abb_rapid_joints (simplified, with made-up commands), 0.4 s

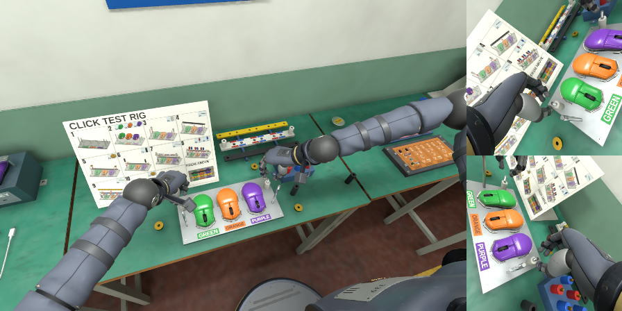R joints 107 25 -119 112 61 -38 63, 493 14 101, -1 3 -100, 74 67 2, 18, tips 15 30 124, 24 64 126, 6 62 125, -10 43 56, -22 42 51. L joints 103 79 -113 115 84 -42 6, 494 317 101, 1 1 -100, -85 53 0, 17, tips 15 -29 125, 23 -62 125, 6 -59 125, -10 -43 56, -22 -42 51. Torso joints 642. Base. Camera 144 279 742, 57 -21 -79, -29 -96 5
T_ROB_R: MoveAbsJ [107.5,24.9,-119.3,112.1,60.9,-38.4,63.5], v10, fine, tool0;
T_ROB_R: g_MoveTo 18.1;
T_ROB_R: Set_thumb [14.8,29.5,124.2];
T_ROB_R: Set_index [23.7,63.5,125.6];
T_ROB_R: Set_middle [6.3,61.8,125.4];
T_ROB_R: Set_ring [-10.4,43.0,55.8];
T_ROB_R: Set_little [-21.9,41.7,51.2];
T_ROB_L: MoveAbsJ [103.0,78.6,-113.3,114.5,83.9,-42.4,5.7], v10, fine, tool0;
T_ROB_L: g_MoveTo 16.9;
T_ROB_L: Set_thumb [15.2,-28.8,124.6];
T_ROB_L: Set_index [23.5,-62.4,125.1];
T_ROB_L: Set_middle [6.2,-59.0,124.9];
T_ROB_L: Set_ring [-10.5,-43.0,55.8];
T_ROB_L: Set_little [-22.2,-41.7,50.8];
Set_torso [641.8];
Set_base [0.0,0.0,0.0];

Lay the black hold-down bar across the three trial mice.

T_ROB_R: MoveAbsJ [110.5,29.6,-112.6,105.4,101.2,-36.1,7.6], v200, fine, tool0;
T_ROB_R: g_MoveTo 32.4;
T_ROB_R: Set_thumb [14.7,23.3,124.2];
T_ROB_R: Set_index [23.7,70.6,125.5];
T_ROB_R: Set_middle [6.3,70.7,125.3];
T_ROB_R: Set_ring [-10.2,40.5,63.6];
T_ROB_R: Set_little [-21.2,38.5,57.6];
T_ROB_L: MoveAbsJ [106.7,75.7,-106.6,105.9,111.5,-55.3,-30.6], v200, fine, tool0;
T_ROB_L: g_MoveTo 32.2;
T_ROB_L: Set_thumb [15.2,-22.5,124.6];
T_ROB_L: Set_index [23.5,-70.4,125.1];
T_ROB_L: Set_middle [6.2,-70.1,125.1];
T_ROB_L: Set_ring [-10.3,-40.8,63.6];
T_ROB_L: Set_little [-21.4,-39.8,57.2];
Set_base [-0.1,0.0,0.0];
